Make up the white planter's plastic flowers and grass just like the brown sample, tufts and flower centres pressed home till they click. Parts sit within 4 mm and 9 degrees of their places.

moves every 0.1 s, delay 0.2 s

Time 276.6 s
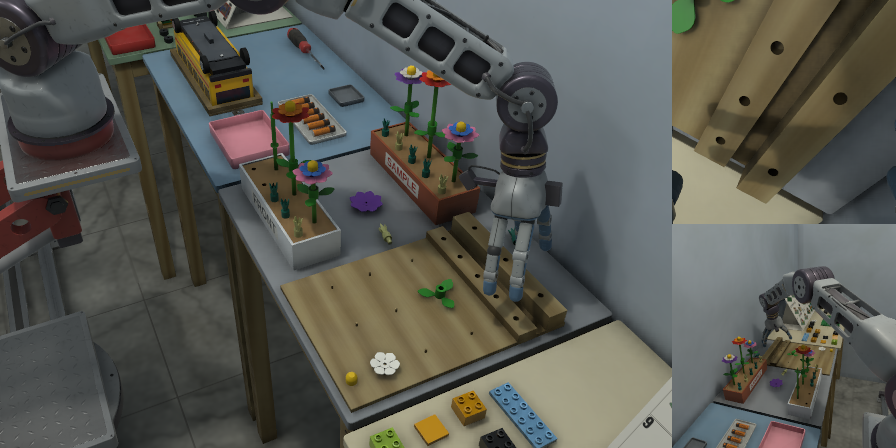C540 R568666428507597477557515581126t519426647i518574647m482574647r482426647e479573469

R492502530508541507500
R493502531508540506500
R496501525507531504500
R498500517505521502500
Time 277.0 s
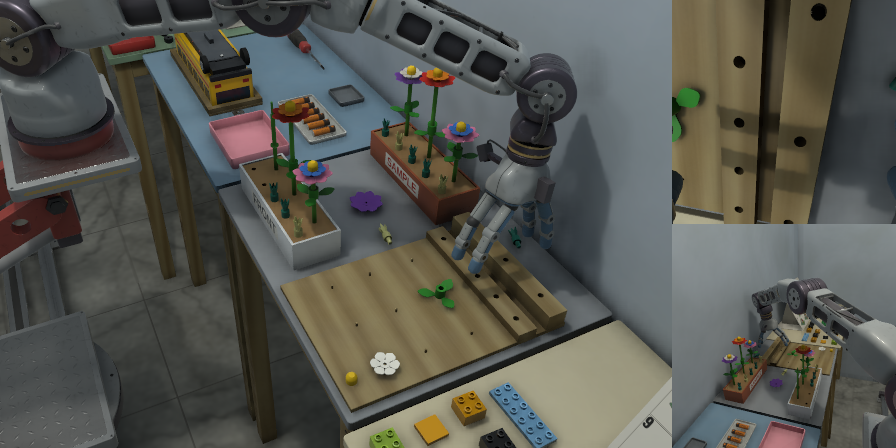C540 R564667440488599490591515540126t519426647i518574647m482574647r482426647e483583472

R499500508503510501500
hold
hold
R500500500500500500500
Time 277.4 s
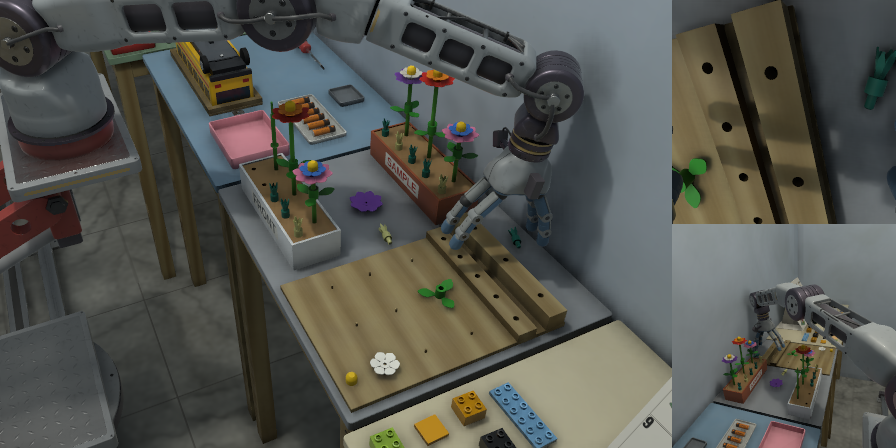C540 R564667445485599497596516522126t519426647i518574647m482574647r482426647e484586472

hold
R500501500
R500508499
R500515498
R499518498
R499516498
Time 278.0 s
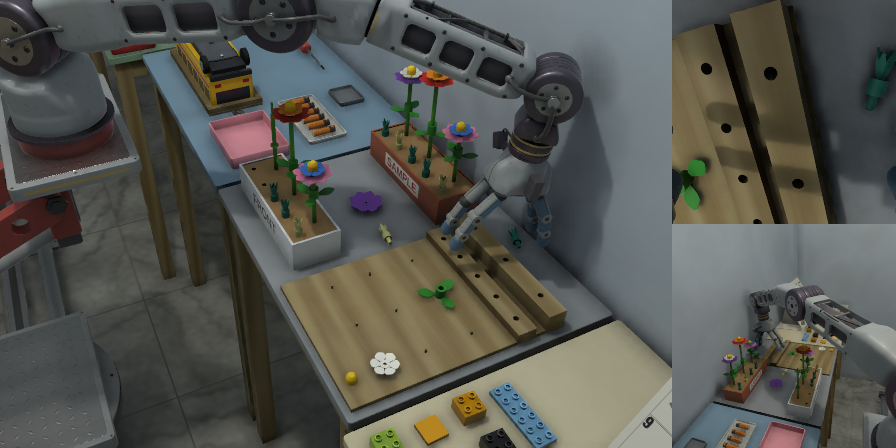C540 R564668445485599497596516522126t519426647i518574647m482574647r482426647e484587472

R500512499
R500508499
R497504500
R494502500
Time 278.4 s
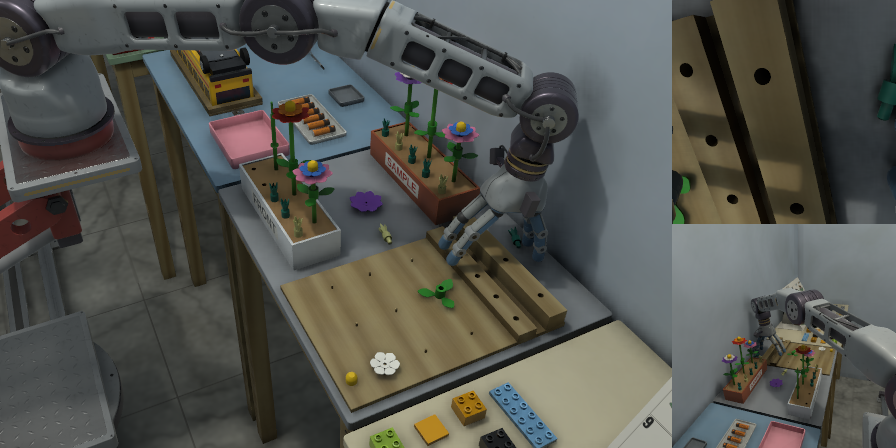C540 R564675444485599497596516522126t519426647i518574647m482574647r482426647e485591471

R492500500
R491500500
R491500500
R491500500
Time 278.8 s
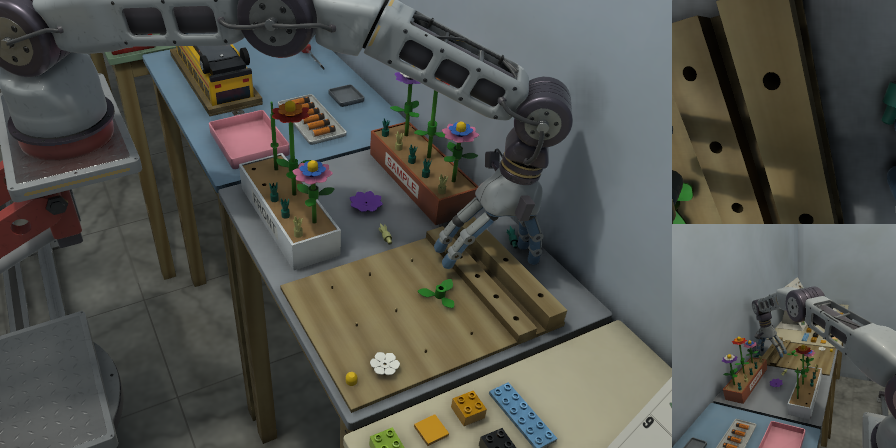C540 R562676444485599497596515522126t519426647i518574647m482574647r482426647e484587471

R491500501
R492499502
R492500503
R493499503
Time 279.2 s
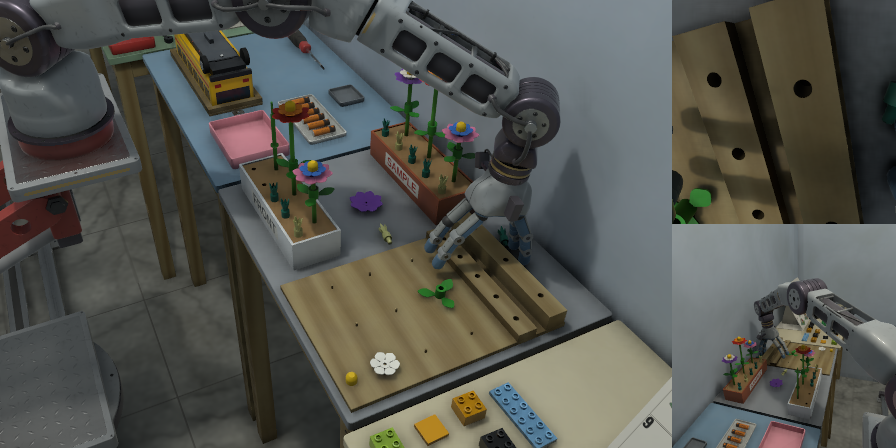C540 R557676444485599497596515523126t519426647i518574647m482574647r482426647e482579471

R496499501
R499496499
R501490498
R501483498
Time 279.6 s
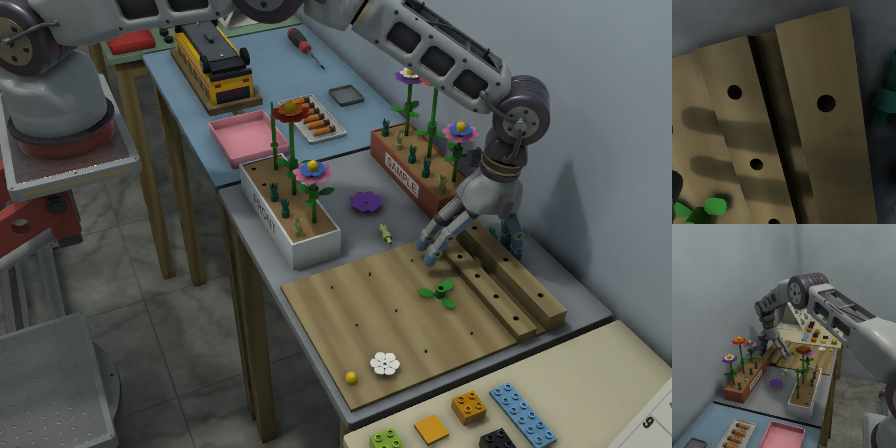C540 R555676445485599497596515523126t519426647i518574647m482574647r482426647e481576471

R501481499
R500482500
R500488500
hold
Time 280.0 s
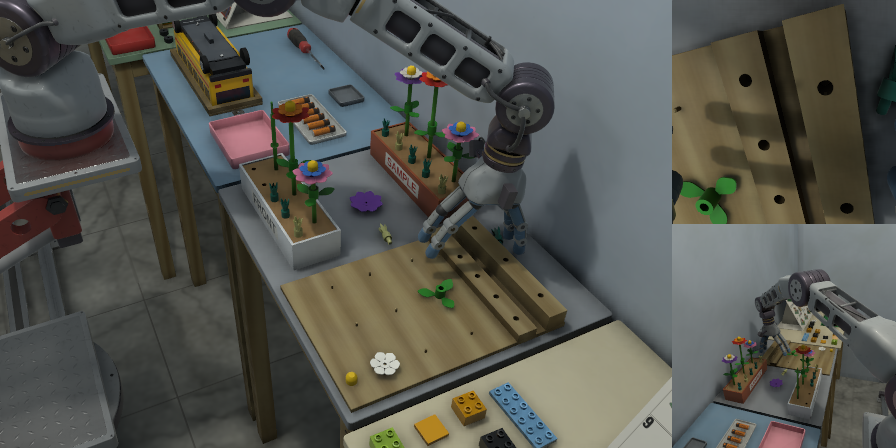C540 R555670444485599497596515523126t519426647i518574647m482574647r482426647e480573471

hold
hold
hold
R501501499500495500500
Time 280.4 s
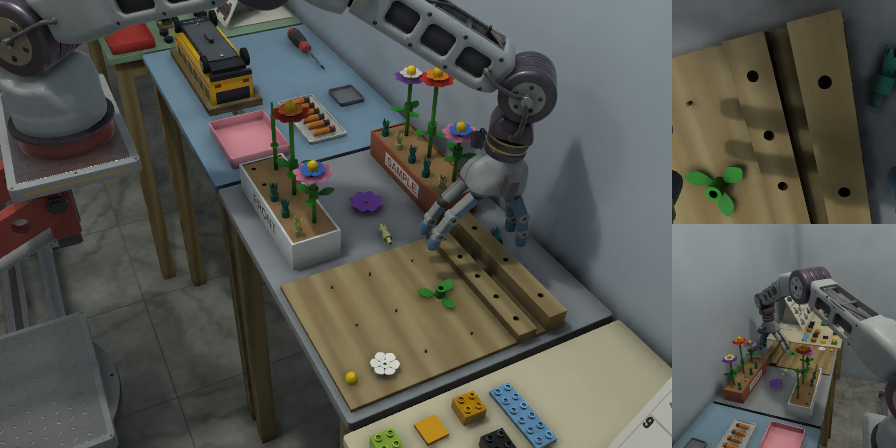C540 R555667444485599497596515523126t519426647i518574647m482574647r482426647e480572472

R501501497500488500500
R502502495500478500500
R504502493500471500500
R508502493499464501500
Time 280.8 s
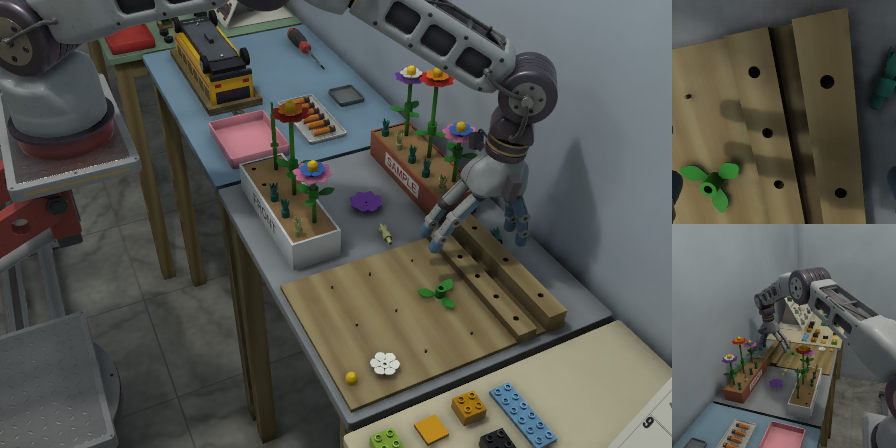C540 R556667444485599496594516530126t519426647i518574647m482574647r482426647e480572472

R510502494499461501500
R512503497499463500500
R512502498499467500500
R509501500499476500500
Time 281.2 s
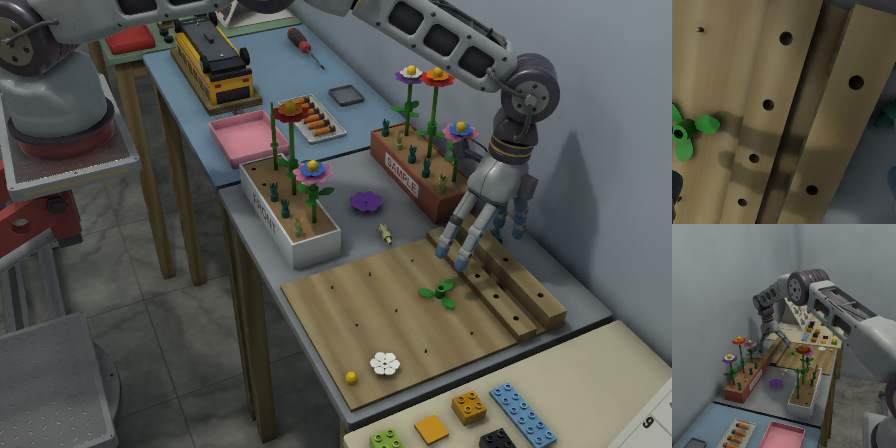C540 R559668441489599487563517576126t519426647i518574647m482574647r482426647e481574473

R506501500500484500500
R503500501500492500500
hold
hold
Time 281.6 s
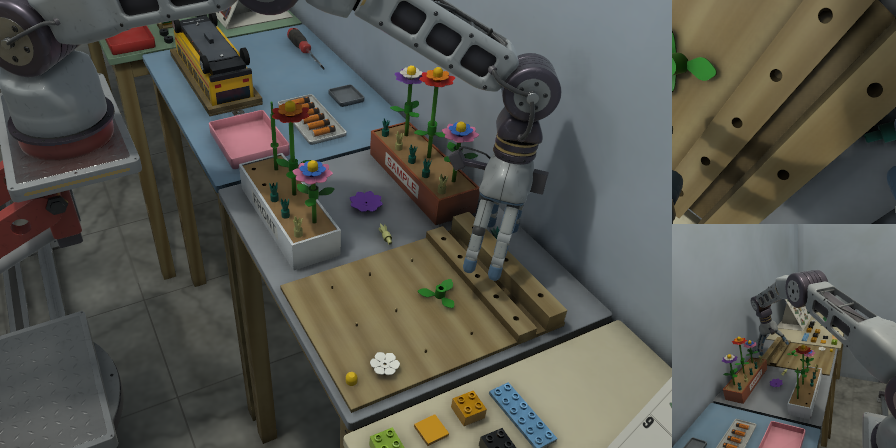C540 R562669440493598484537518591126t519426647i518574647m482574647r482426647e481574474

hold
R501507500
R502513500
R501514500
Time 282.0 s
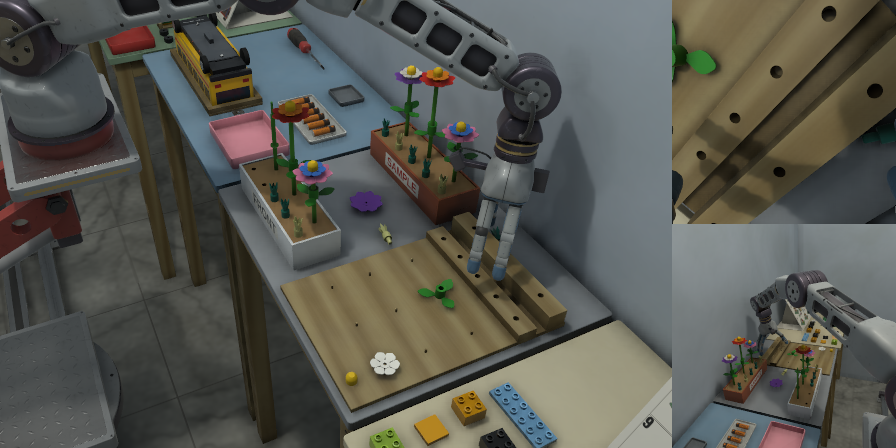C540 R563669441493598483535518592126t519426647i518574647m482574647r482426647e481574474

R500511500
R499508500500501500500
R498507500500503500500
R496504501500507500500
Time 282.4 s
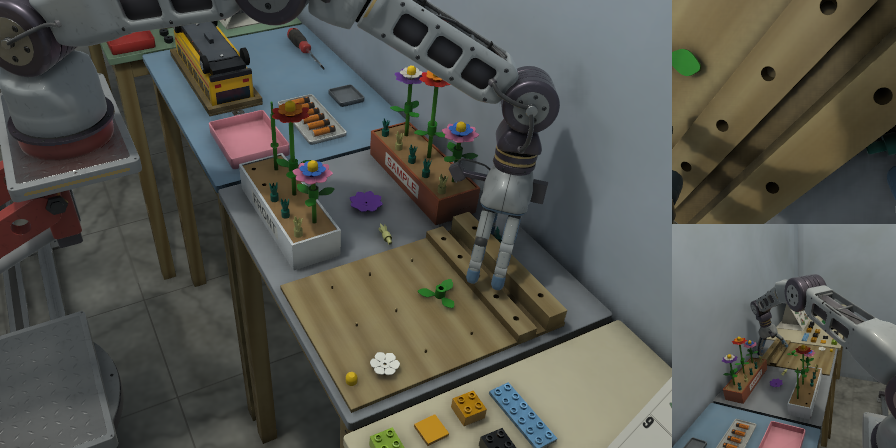C540 R563675441493598483536518592126t519426647i518574647m482574647r482426647e482578474

R493502502500511500500
R492500503500514500500
R492499503500515500500
R492500503500515500500
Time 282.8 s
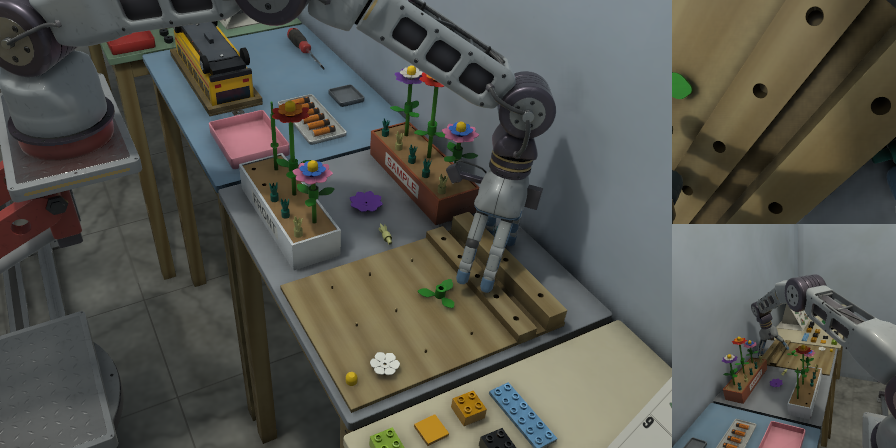C540 R561676441491598484546518587126t519426647i518574647m482574647r482426647e482578473

R492499504500515500500
R493500505500514500500
R493500505500514501500
R494500505500515501500
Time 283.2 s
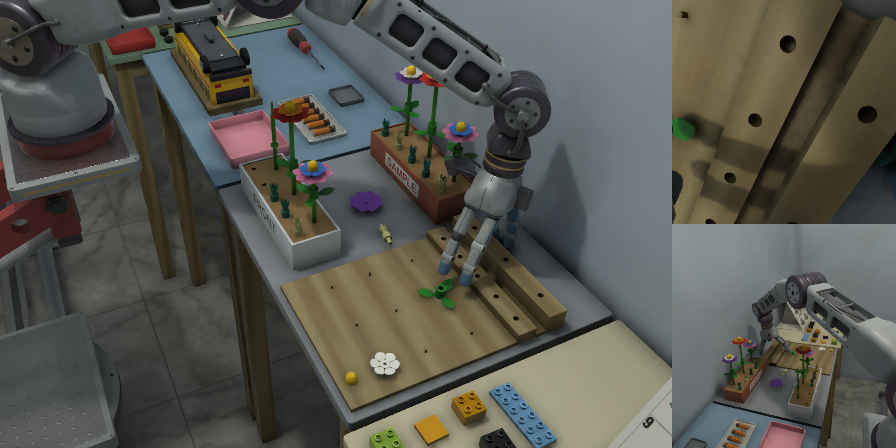C540 R558676443488598487564518574126t519426647i518574647m482574647r482426647e482575474

R496500505500515500500
R497500505500516500500
R498500504500516500500
R499500504500516500500
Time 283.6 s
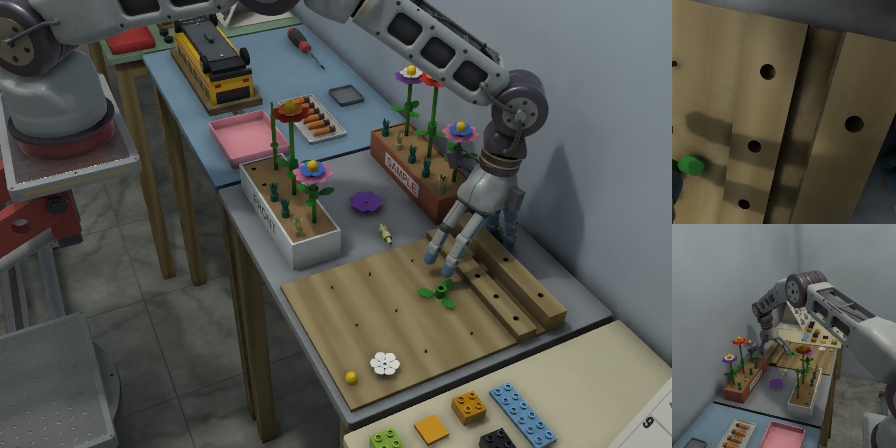C540 R555676445486598489579518559126t519426647i518574647m482574647r482426647e481574474

R499500505500516500500
R500500506500516500500
R501500506500516500500
R501500505500516500500
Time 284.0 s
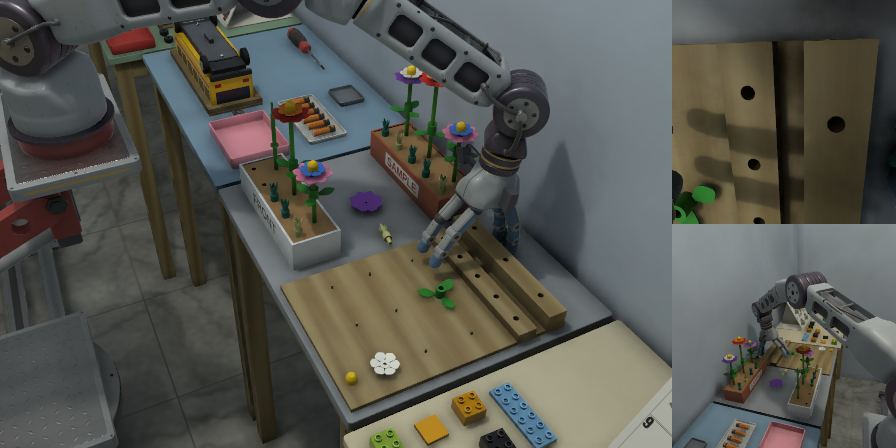C540 R555676447483598493591518538126t519426647i518574647m482574647r482426647e482575474

R501500505501516500500
R502500506501515500500
R503500506500515501500
R504500506500515501500
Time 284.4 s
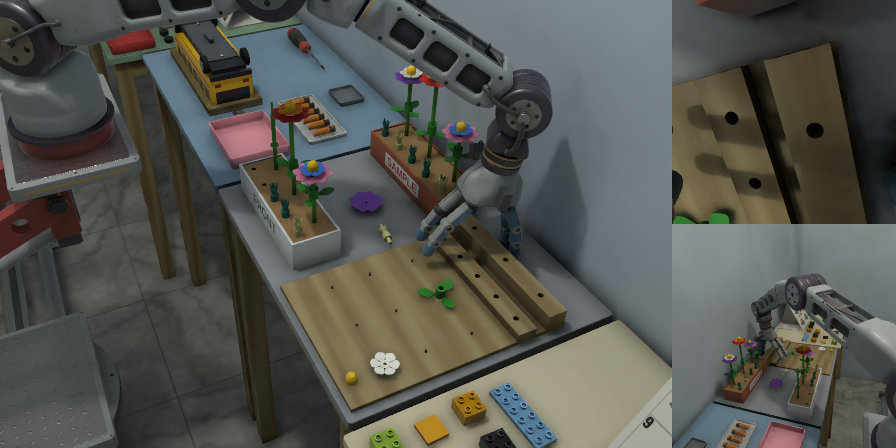C540 R555676450482598498597518516126t519426647i518574647m482574647r482426647e482577474

R504500505500514500500
R503500502500508500500
R502499500
R502499496500495500500
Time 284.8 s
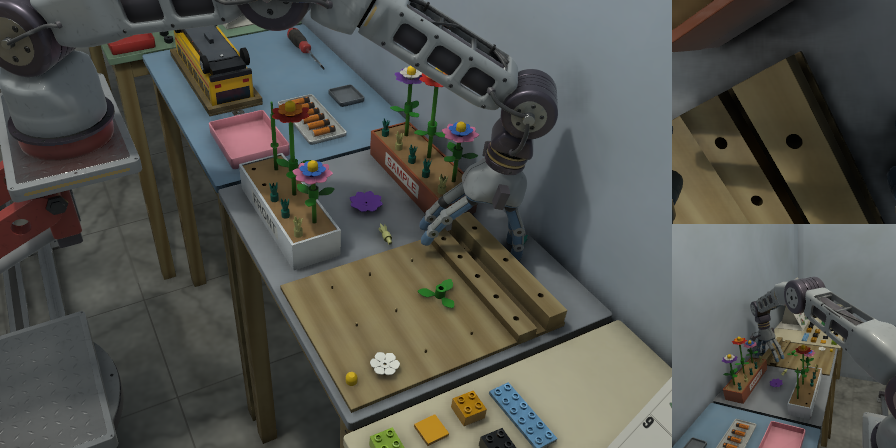C540 R557676452482598501598518496126t519426647i518574647m482574647r482426647e483580474

R501497493500489499500
R501490492500488499500
R501483493500490500500
R501480495500492500500
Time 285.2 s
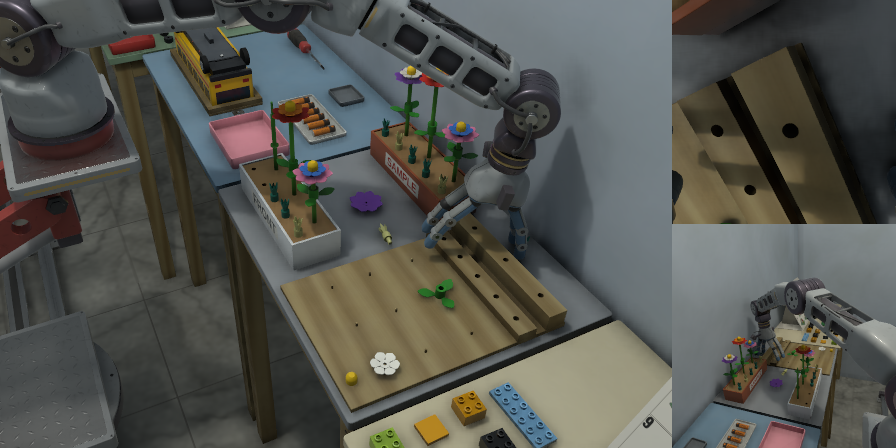C540 R557674450482598499598518507126t519426647i518574647m482574647r482426647e483579473

R500482497500494500500
R500489499
hold
R500500500
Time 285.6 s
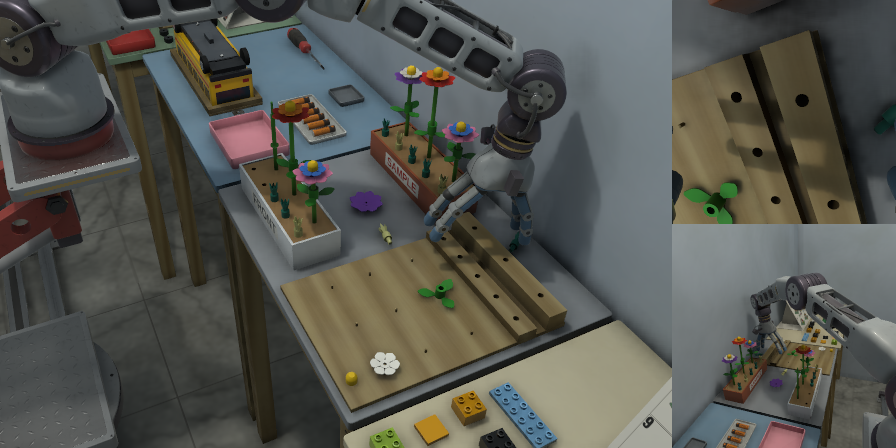C540 R558667448482598498597518515126t519426647i518574647m482574647r482426647e482576473

hold
hold
R501500500501503500500t500502500i500498500m500498500r500502500
R503500501503505500500t500505500i500495500m500495500r500506500
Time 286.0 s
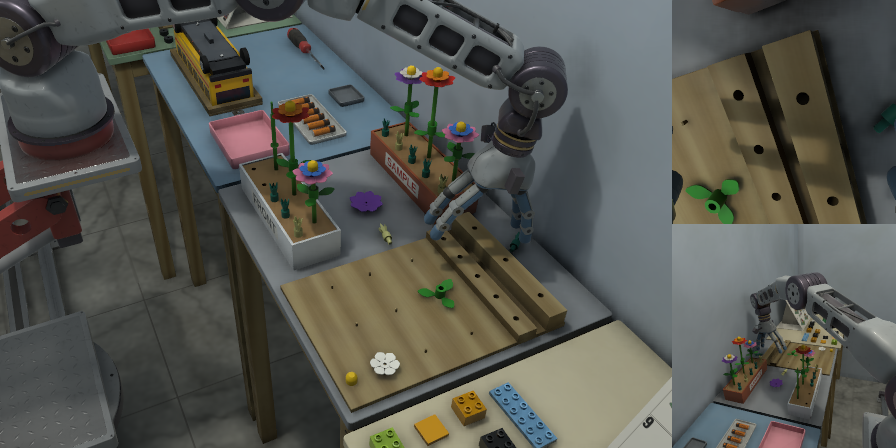C540 R558667448482598498597518515126t519426647i518574647m482574647r482426647e482576473

R503500501504507500500t500508500i500492500m500492500r500509500
R503499500503507500500t500510500i500490500m500490500r500510500
R503500500503507500500t500510499i500490499m500489499r500510499
R503500501503507500500t500507499i500490499m500490499r500510499
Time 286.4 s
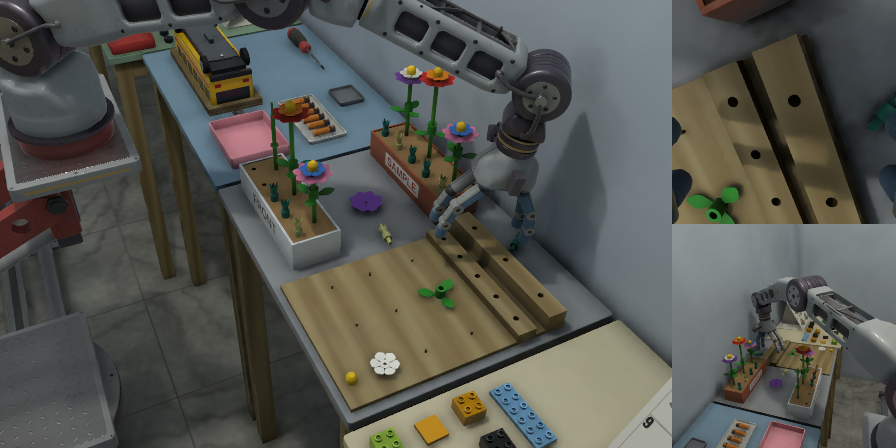C540 R559666449482598503598517508118t519433647i518567647m482567647r482434647e482578472

R503500501504508499500t500506500i500490500m500490500r500511500
R503499501504507499500t500505500i500490500m500490500r500511500
R503500500503507499500t500506500i500489500m500489500r500511500
R503500500503507499500t500507500i500489496m500488496r500512495
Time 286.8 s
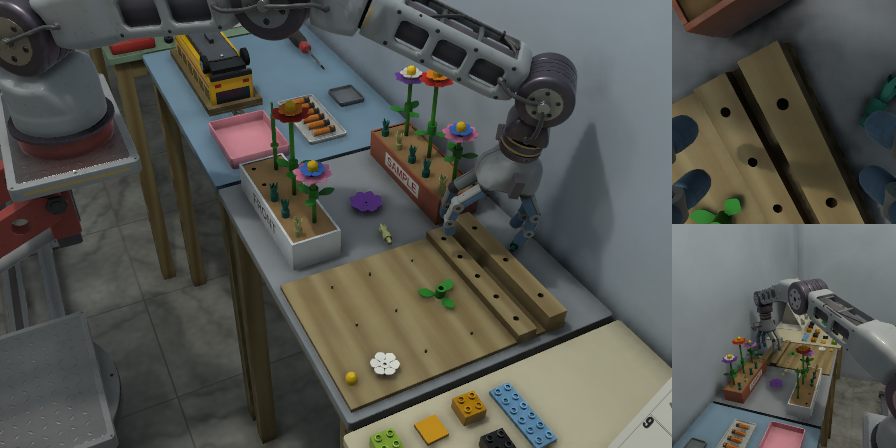C540 R560666449484598510599516497093t519444647i518553647m482553647r482448647e482582470

R503500500504507499500t500508500i500489492m500488492r500512491
R503499500504507499500t500508500i500489488m500489488r500511487
R503499501503507499500t500509496i500490487m500490487r500510488
R503499501503507499500t500509492i500490491m500490491r500510492
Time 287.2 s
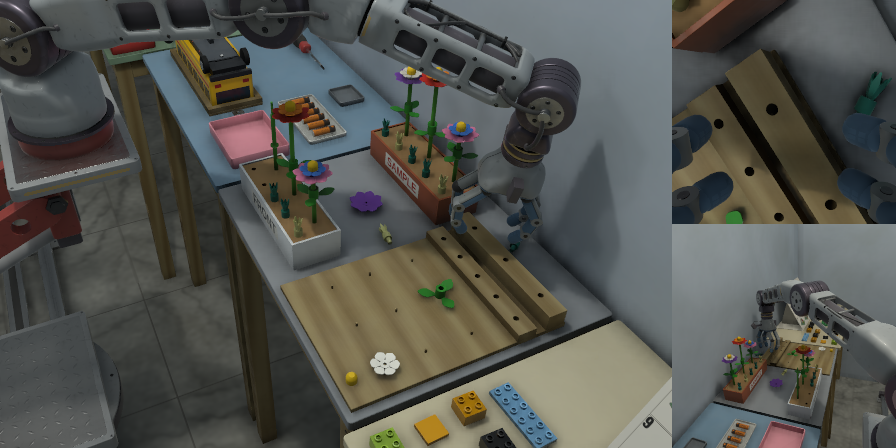C540 R561666449486598516598516489072t519452647i518540642m482539641r482462640e482583468

R503500501503507499500t500509489i500490495m500490495r500510496
R503500500503507499500t500509488i500490499m500491499r500509499
R503500500503507499500t500509492i500495500m500495500r500505500
R502500500503508499500t500509495i500496500m500496500r500503500
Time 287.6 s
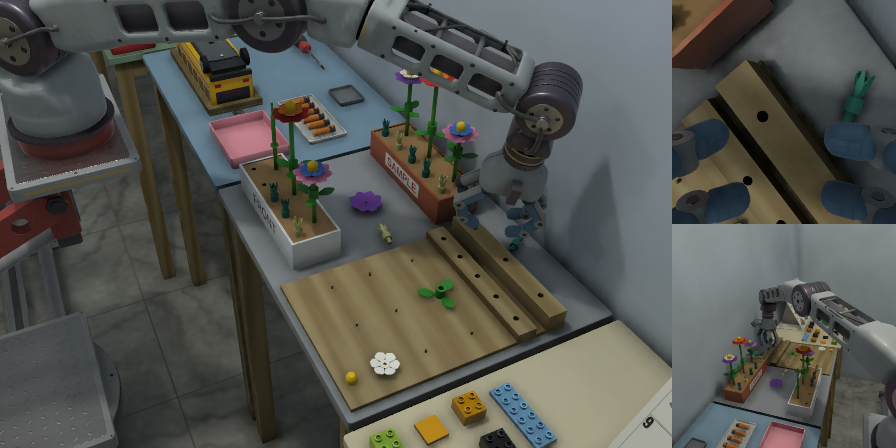C540 R563666450490597521597515480048t519464637i518528631m482527630r482474631e482584466

R502499500503508498500t500508498i500498500
R503499500503507498500t500506499r500501500
R503499500503507498500t500504500
R503500500504507499500t500505499i500496498m500496498r500504498
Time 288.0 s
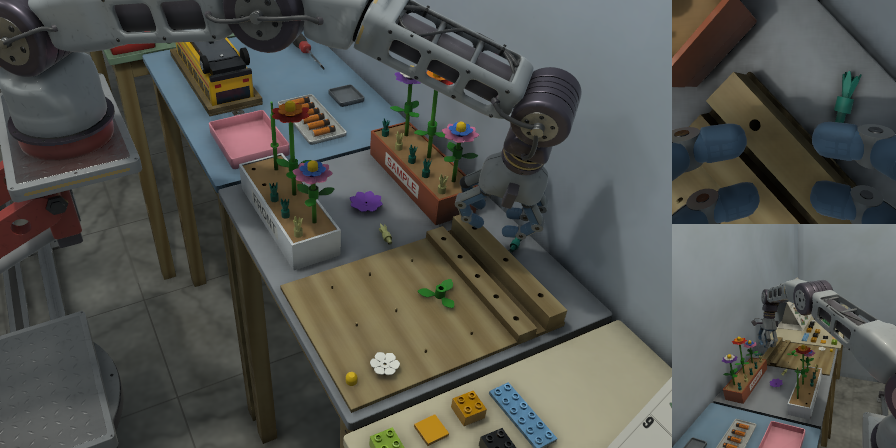C540 R564666450494596526594514470032t519474630i518522631m482522630r482478630e481583465

R503499500503507498500t500501500i500499500m500499500r500501500
R503500500503507498500i500498500m500498500r500502500
R503499501503507498500t500500501i500501501m500502501r500498501
R504501500503506498500
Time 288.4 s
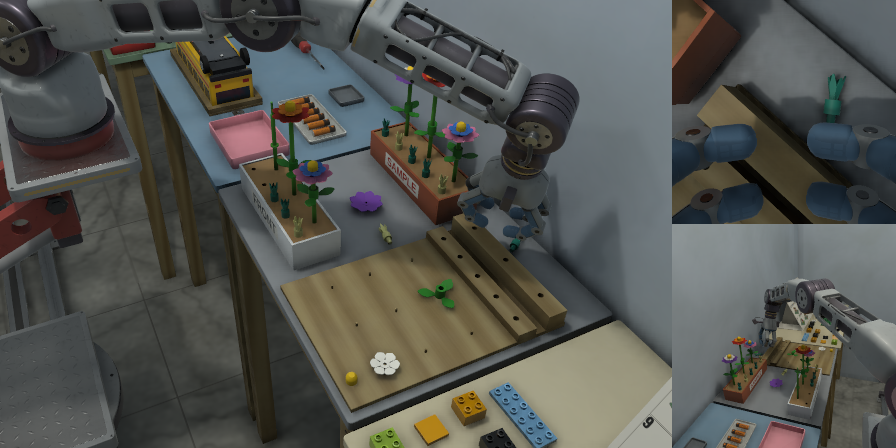C540 R565665450500595531591513461026t519478630i518520630m482520630r482480630e480582463

R504501501502506498500
R504501501502506498500i500501500
R505501501502506498500
R506501501503507498500
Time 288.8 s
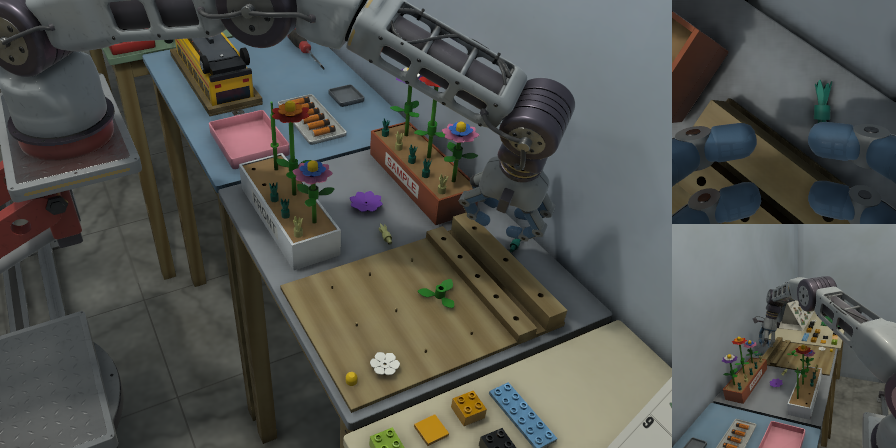C540 R567666451505594534587512453026t519479631i518521631m482521630r482478630e479580462

R506502502502506498500
R506502502502506498500
R506502502502506498500
R506503501502505498500
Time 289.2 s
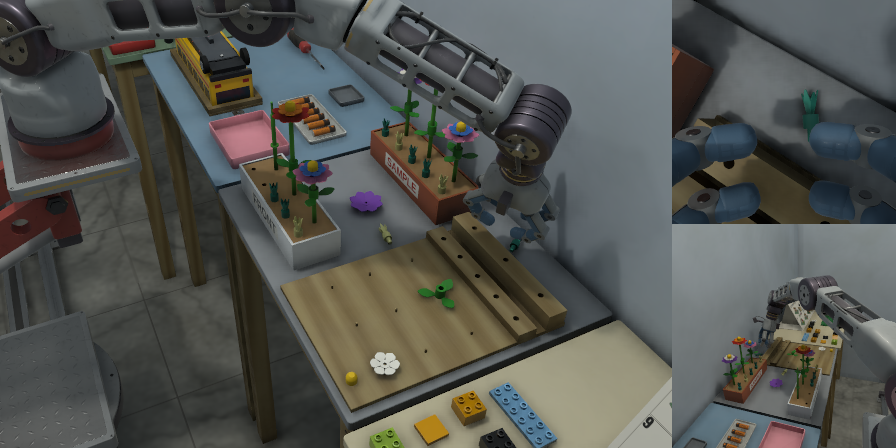C540 R570666451512592537583512445027t519479631i518521631m482521630r482478630e479580462

R507502502502505498500
R507502502502506498500
R506502502502506498500
R506503502501505498500
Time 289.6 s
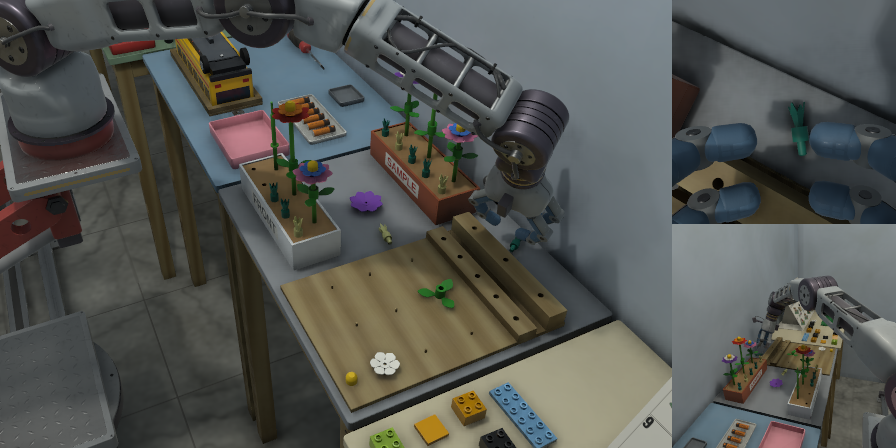C540 R572667452517591538579511439027t519479631i518521631m482522630r482478630e479580461

R506503502501505498500
R507502502502505498500
R507502501502505497500
R506503501501505498500
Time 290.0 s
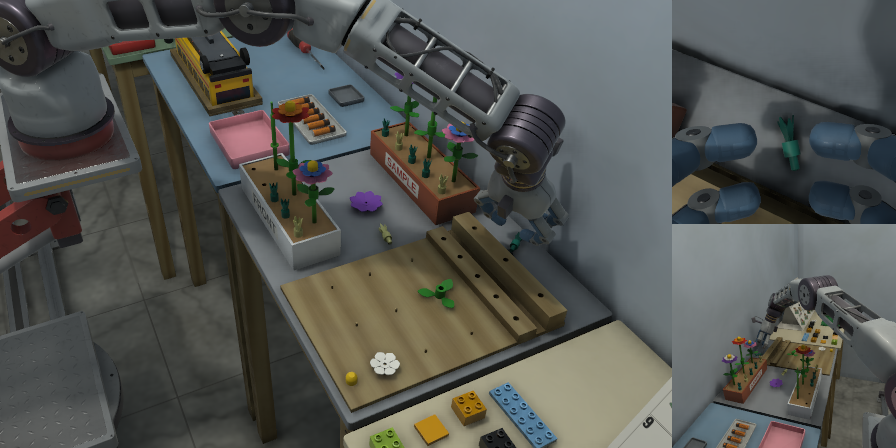C540 R576668453523589539574511433027t519479631i518521631m482522630r482478630e479580462

R503501501501504499500
hold
R500500500
hold
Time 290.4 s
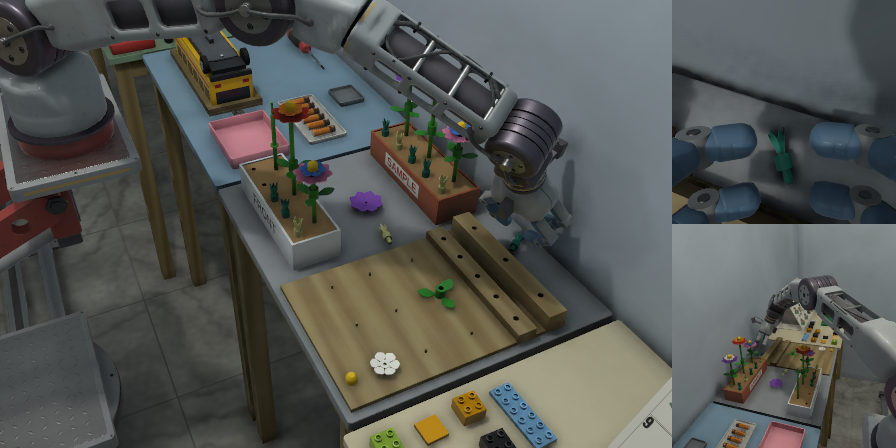C540 R577669453527588539570510429027t519479631i518521631m482522630r482478630e479580462

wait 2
R501507503
R502514505
R503521506
R502522506
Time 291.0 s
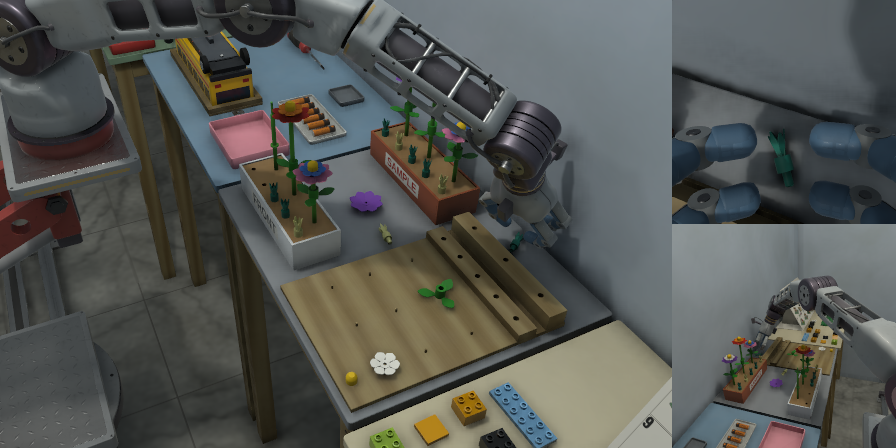C540 R578671454527588539570510429027t519479631i518521631m482522630r482478630e479580462

R502520505
R501513504
R501508502
hold
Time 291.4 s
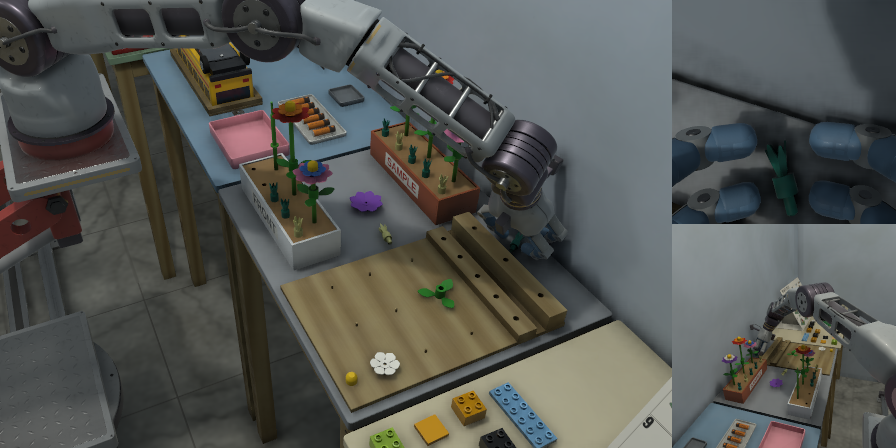C540 R579679456527588539570510429027t519479631i518521631m482522630r482478630e481586463

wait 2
Rt500504500i500496500m500497500r500503500
Rt500505500i500493500m500493500r500507500
Rt500505500i500493500m500490500r500510500
Rt500503500i500495500m500495500r500505500
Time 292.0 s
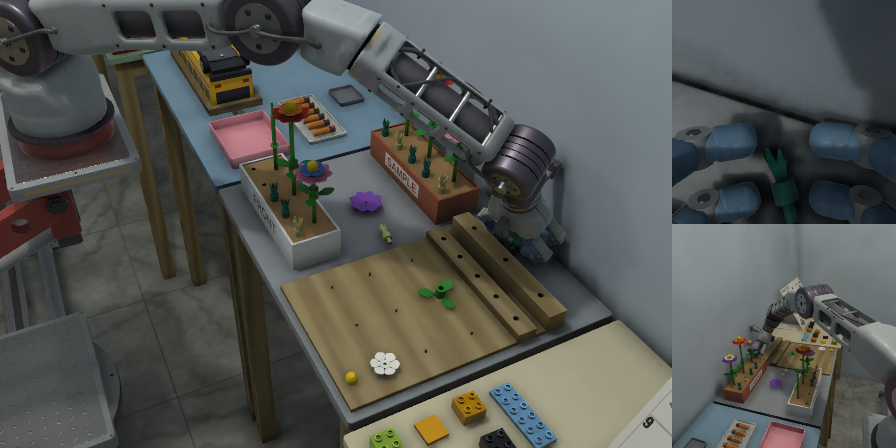C540 R579680457527588539570510429025t519479631i518521631m482521630r482479630e481587463

Rt500502500i500495500m500495500r500505500
Rt500502500m500499500r500501500
Rt500503500
Rt500501500i500499500
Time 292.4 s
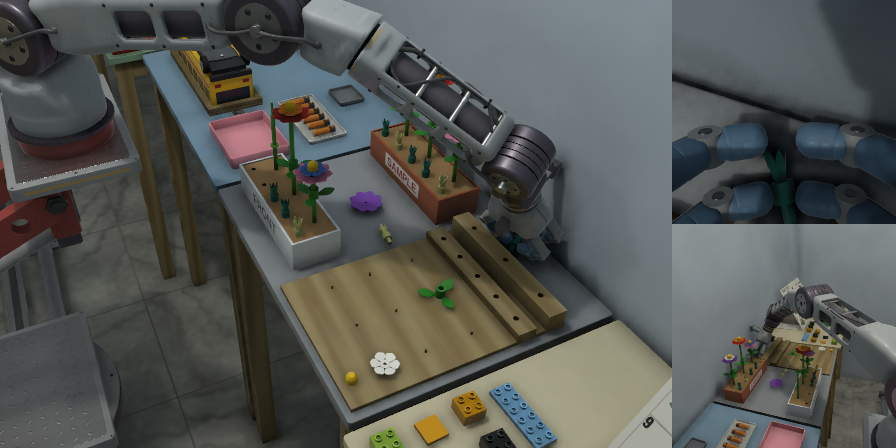C540 R579680457527588539570510429012t519485631i518513631m482513631r482486631e481587463

Rt500501498i500497498m500496498r500504498
Rt500502497i500494496m500493496r500507496
Rt500504497i500493495m500491495r500509495
Ri500494497m500492496
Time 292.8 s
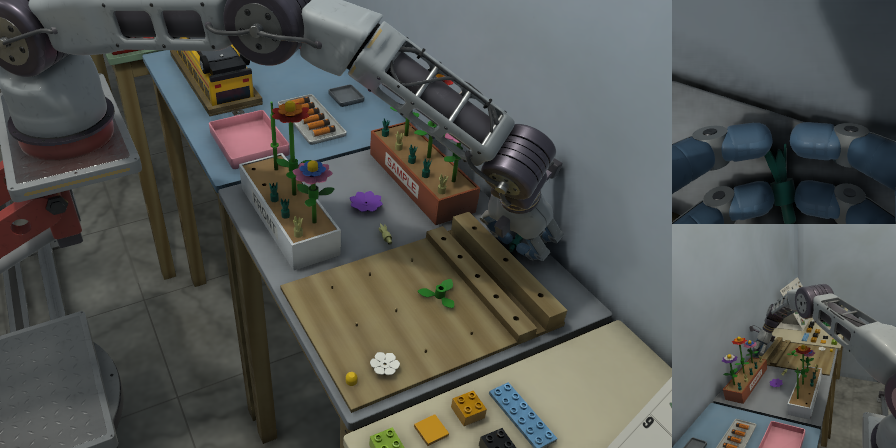C540 R579680457527588539570510429007t519487630i518510630m482513630r482487631e481587463

Rt500502499i500497499
hold
R500496499
R499490497
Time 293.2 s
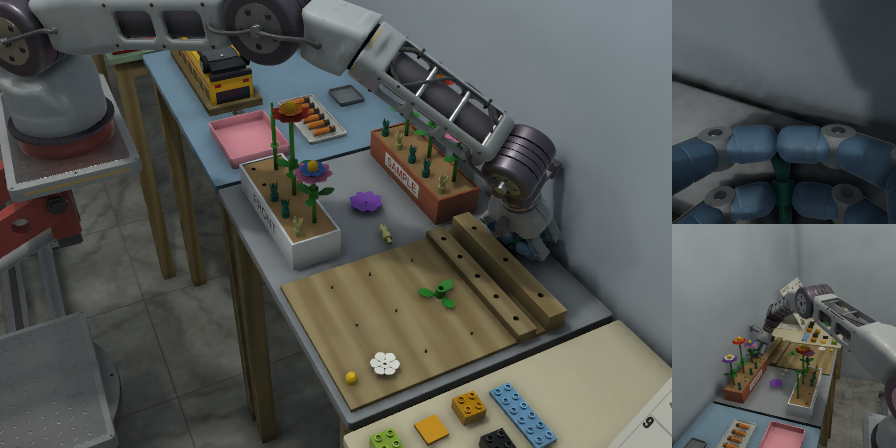C540 R579680457527588539570510429000t519490628i518504626m482512630r482487630e481587463

R498485496
R498484496t500499503i500507504m500499501r500502500
R498488497r500503500
R499494498
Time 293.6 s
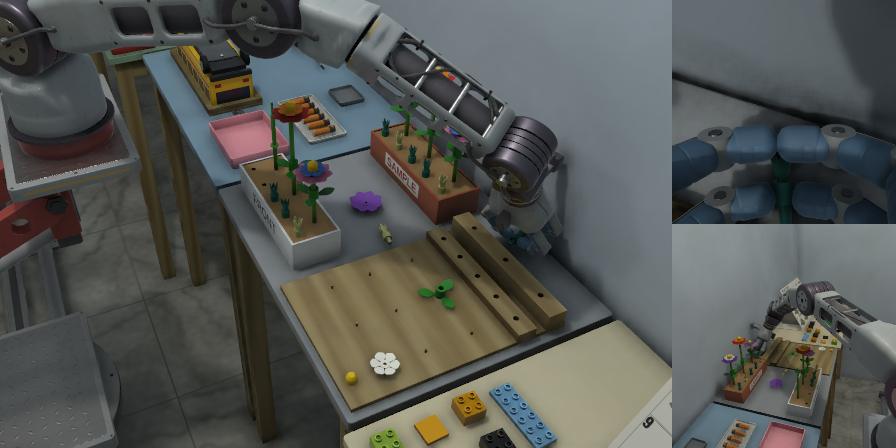C540 R578675455527588539570510429000t519490628i518505627m482512630r482487631e480583462

Rm500498500
Rr500504499
Rm500497499
R497497502500498500500
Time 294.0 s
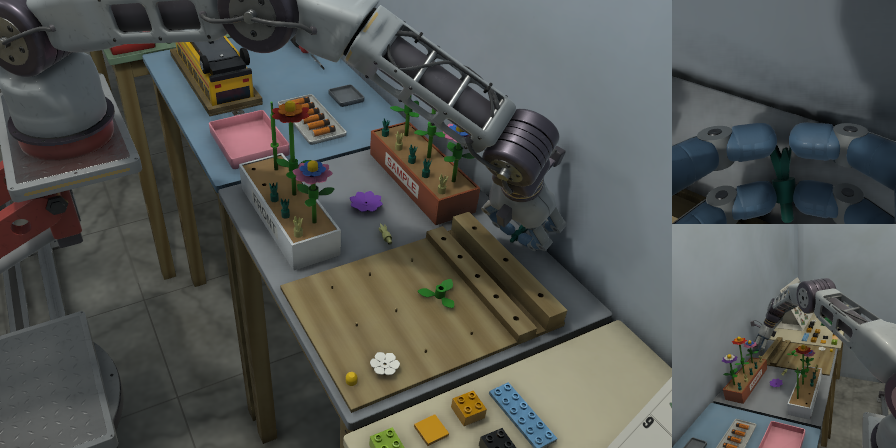C540 R578673455527588539570510429006t519489631i518511630m482513632r482488632e480582462

R490492504499496500500m500496499r500504498
R480483507499493499500
R470474510499489499500m500496498r500504497
R460468513499486500500m500496498
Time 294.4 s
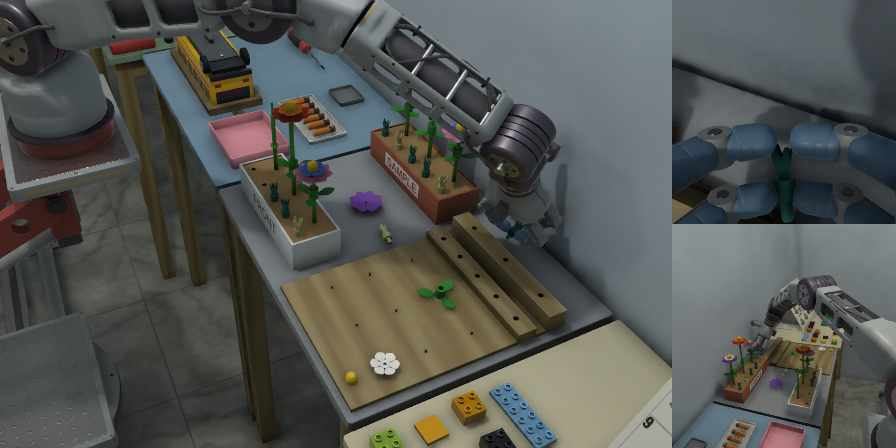C540 R575671456525588539573509432006t519489631i518511630m482513632r482488632e479579463

R452466516498482500500
R445471519498479500500m500495498r500505497
R440481521498477499500m500495497
R439496524498475499500
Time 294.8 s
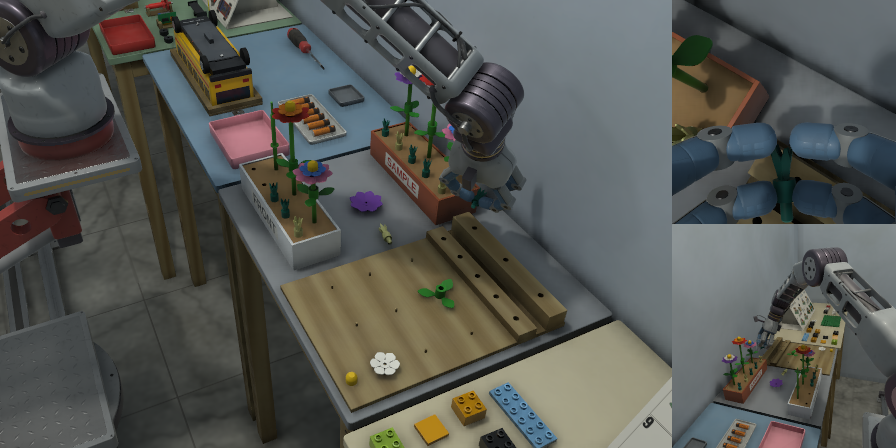C540 R554657463516589543588506453006t519489631i518511630m482512632r482488631e469552466

R439508527498474499500r500506496
R443518531498475500500
R448522536499477499500
R454524541499479499500m500494497
